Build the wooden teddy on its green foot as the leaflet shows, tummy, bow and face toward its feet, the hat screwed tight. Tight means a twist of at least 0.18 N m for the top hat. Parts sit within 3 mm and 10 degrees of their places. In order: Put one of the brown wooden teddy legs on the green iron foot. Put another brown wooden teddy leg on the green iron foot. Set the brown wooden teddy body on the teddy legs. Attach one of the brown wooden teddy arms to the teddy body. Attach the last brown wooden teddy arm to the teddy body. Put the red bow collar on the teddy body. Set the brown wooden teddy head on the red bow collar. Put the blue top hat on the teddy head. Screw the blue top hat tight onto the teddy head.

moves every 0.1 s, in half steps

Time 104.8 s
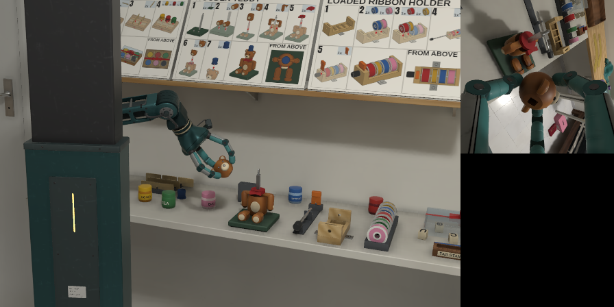C514 R497614674573567483518458411049t500467652i529517652m472516652e393571672

R500466500i490493497m510492497e500460500
R500478500i490493497m510492497e500464500
Ri490493497m510492496
Ri490493497m510492496
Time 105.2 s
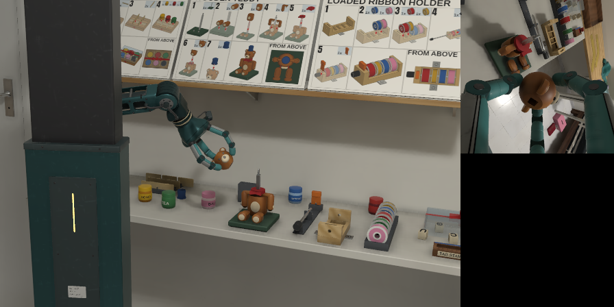C514 R497609674573567483518458411049t500467652i529517652m472516653e393564672

Ri490493497m510492496
Ri490492497m510492496
Ri490492497m510492496
R502498501503502502500i490492496m510492496
R511496505509506508500i490492496m510492496
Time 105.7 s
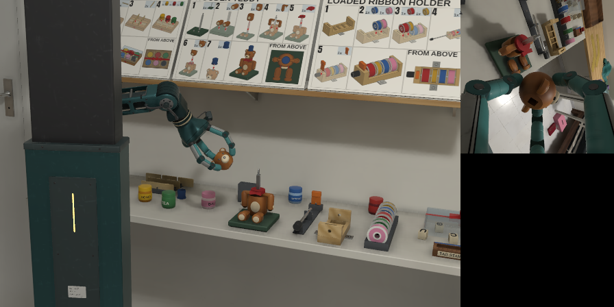C514 R497609674573567484518458411049t500467652i529517652m472516653e393565672

R524492507517514518500i491492496m510492496
R537490510526520529500i491492497m510492496
R549486513532526538500i491492497m510492496
R557484516537532546500i491492497m510492496
